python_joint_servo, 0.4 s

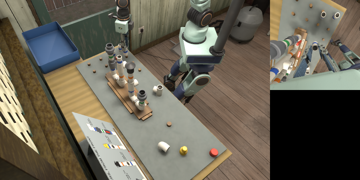R joints -32 17 -19 110 6 53 27, 453 118 203, 1 0 -100, -29 -96 0, 25. Torso joints 415. Base. Camera 362 1001 926, 3 -61 -79, -100 -3 -1
arm.servo_j([-0.554, 0.305, -0.326, 1.919, 0.113, 0.928, 0.471])
arm.gripper.move(0.025)
torso.move(0.415)
base.move(0.000, 0.000, 0.000)

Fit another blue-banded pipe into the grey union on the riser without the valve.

arm.servo_j([-0.708, 0.161, -0.275, 1.937, 0.047, 1.049, 0.711])
arm.gripper.move(0.000)
